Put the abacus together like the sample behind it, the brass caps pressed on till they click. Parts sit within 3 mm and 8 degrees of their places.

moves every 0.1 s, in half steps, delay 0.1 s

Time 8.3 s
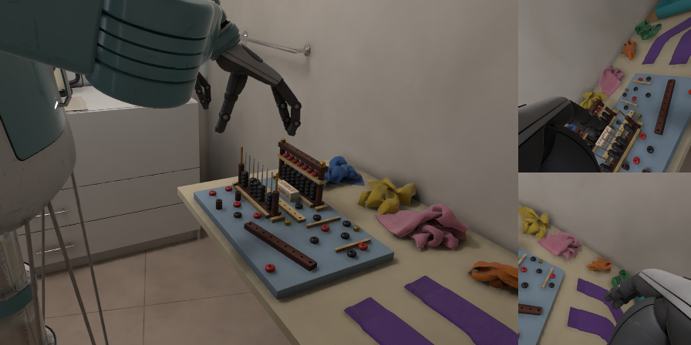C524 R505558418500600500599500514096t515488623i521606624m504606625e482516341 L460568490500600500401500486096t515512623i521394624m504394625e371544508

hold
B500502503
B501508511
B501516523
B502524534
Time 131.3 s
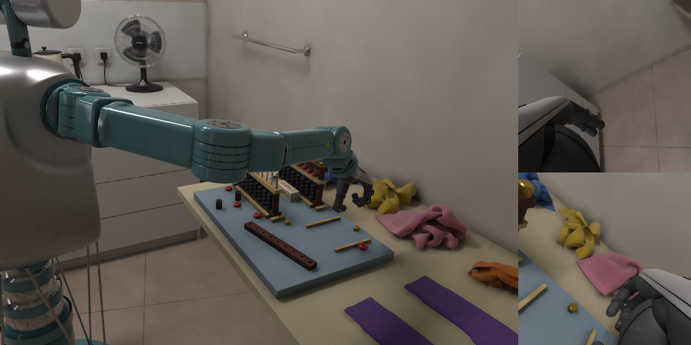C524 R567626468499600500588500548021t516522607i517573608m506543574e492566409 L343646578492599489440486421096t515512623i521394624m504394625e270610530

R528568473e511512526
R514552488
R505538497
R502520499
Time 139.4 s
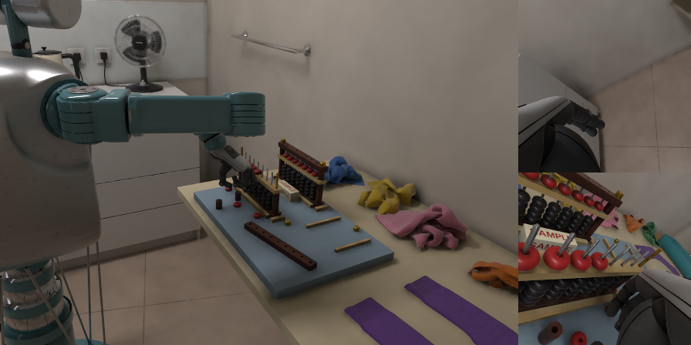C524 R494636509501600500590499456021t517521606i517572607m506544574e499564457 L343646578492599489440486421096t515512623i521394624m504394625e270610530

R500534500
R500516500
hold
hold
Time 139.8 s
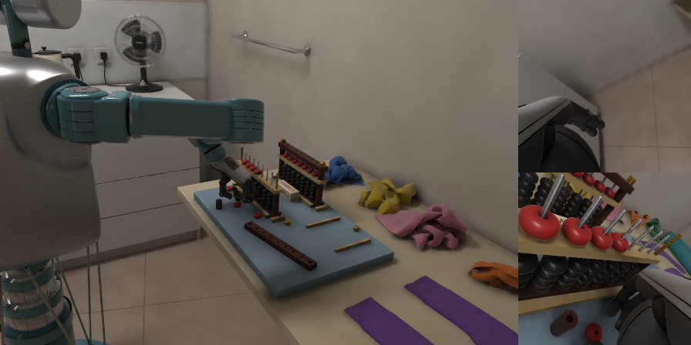C524 R494643509501600500590500456021t517521606i517572607m506544574e498568459 L343646578492599489440486421096t515512623i521394624m504394625e270610530

hold
R500510500t500506500i500495500
R500522500t500511500i501489500
R500524500t500502499i500499499
R501520502t500498500i500499500
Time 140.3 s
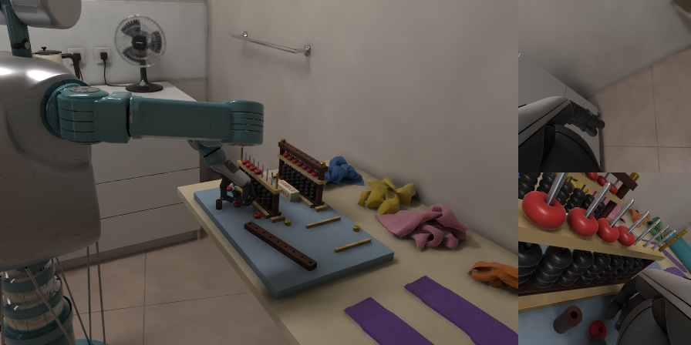C524 R494646509501600500590500456011t517528607i517566608m506544574e498570459 L343646578492599489440486421096t515512623i521394624m504394625e270610530

Rt500499500i500496500
R500504500i500496500
Rt501504500i501495500
Rt500502500i500499500
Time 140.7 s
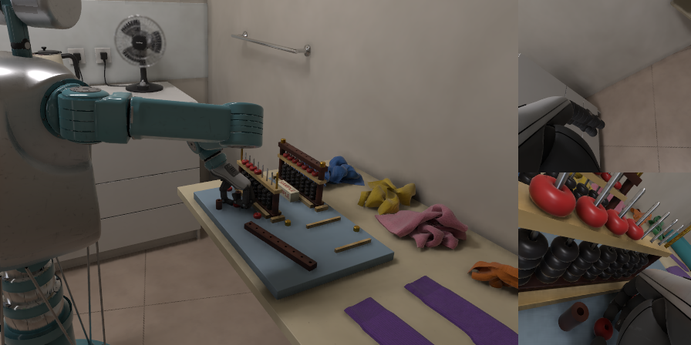C524 R494648509501600500590500456011t517527607i518564608m506544574e498571459 L343646578492599489440486421096t515512623i521394624m504394625e270610530

Rt500502499i500498499m500500499
R500498500t500504498i500496498m500500497
R500484500t501505498i501494498
R500464500m500500497
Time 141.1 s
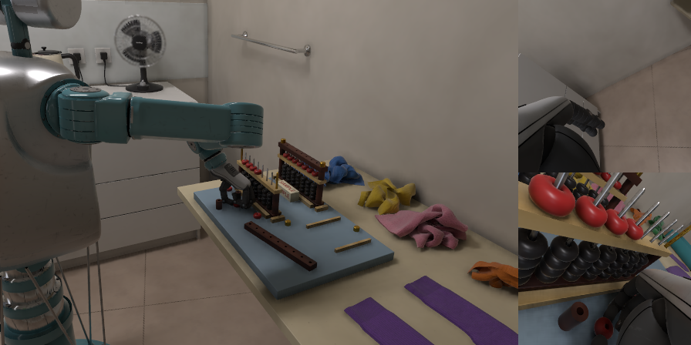C524 R494646509501600500590500456009t517529606i518563607m506544572e498571459 L343646578492599489440486421096t515512623i521394624m504394625e270610530

R498438501t501505499i501494498m500500497
R500420500500496500500t500505498m500500497e506454484
R502424499500482500500m500500497
R503440500498470501500m500500497
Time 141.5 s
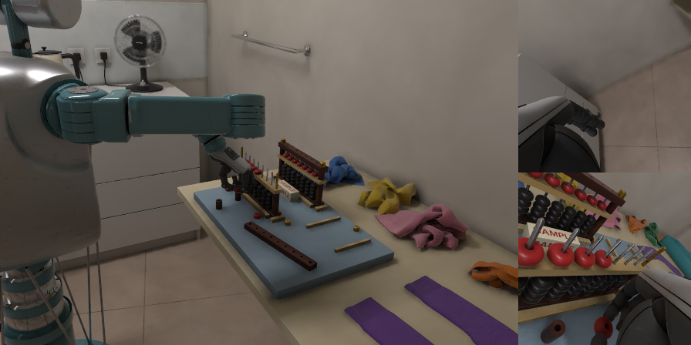C524 R494632509501600501592500461008t518530606i518563608m506544568e499563456 L343646578492599489440486421096t515512623i521394624m504394625e270610530

R504450502498464501500
R507454503500464500500m500500497
R508458501500464500500
R513462501500464500500
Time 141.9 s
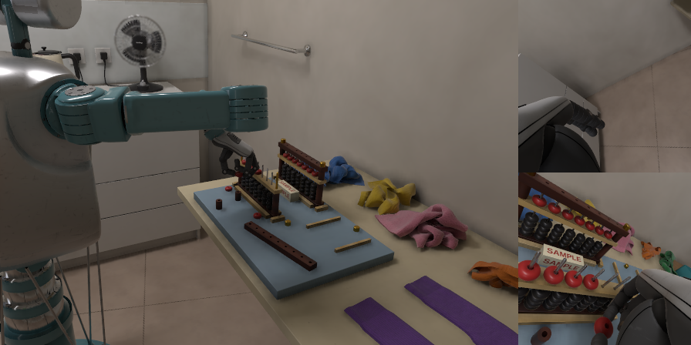C524 R495623509500600500599500483008t518530606i518563608m507544565e499559450 L343646578492599489440486421096t515512623i521394624m504394625e270610530

R517464503500464500500m500501498
R520466503500464500500
R525470504500462500500
R531476502500462500500e496494449
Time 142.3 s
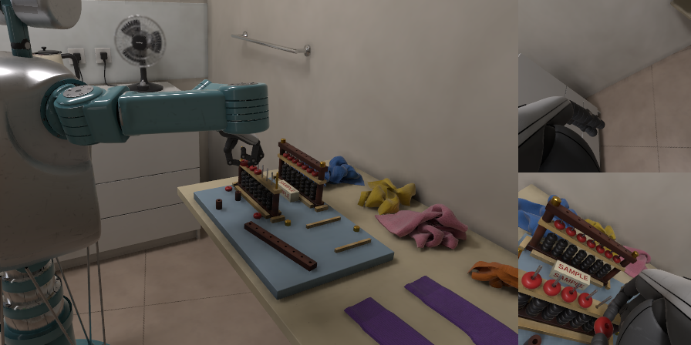C524 R499615510500600500599500514009t518530606i518563608m507545563e499556438 L343646578492599489440486421096t515512623i521394624m504394625e270610530

R538480505500464500500e495496452
R541486506501464502500e493502456
R545492508501464502500e493504463
R543500506502466499500
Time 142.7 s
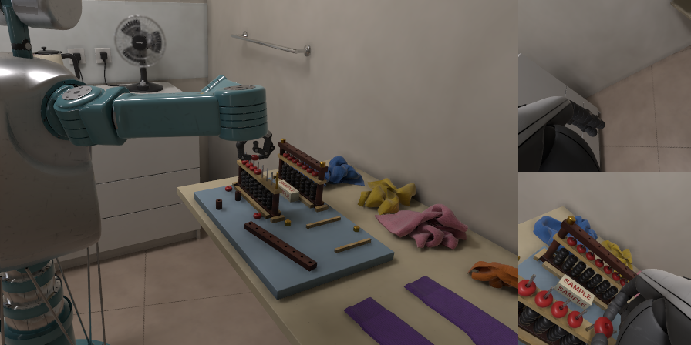C524 R507612511499600500593501536009t518530606i518563608m507545563e499556431 L343646578492599489440486421096t515512623i521394624m504394625e270610530

R527514503502478499500
R510520500
R500516500
hold
